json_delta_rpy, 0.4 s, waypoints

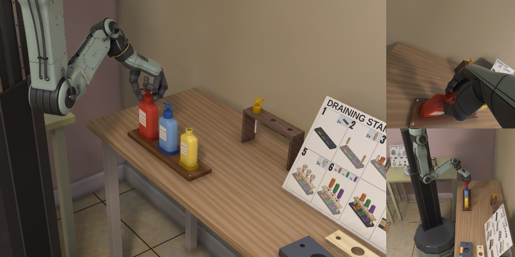R 116 407 168, 1 1 -100, 82 57 1, 26, tips 17 32 148, 31 76 150, 9 79 150, -13 51 68. Base. Camera 962 -1043 983, -37 79 -49, 90 43 2

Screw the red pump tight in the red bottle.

{"arm": {"position": {"x": -0.6, "y": -0.3, "z": -0.1}, "rotation": {"roll": -0.1, "pitch": 0.3, "yaw": -15.5}, "grip": 0.10, "thumb": {"thumb_x": 8.3, "thumb_y": 24.1, "thumb_z": -7.2}, "index": {"index_x": -2.2, "index_y": -10.2, "index_z": -2.9}, "middle": {"middle_x": -0.8, "middle_y": -13.3, "middle_z": -5.1}, "ring": {"ring_x": 0.0, "ring_y": -0.3, "ring_z": -0.2}}}
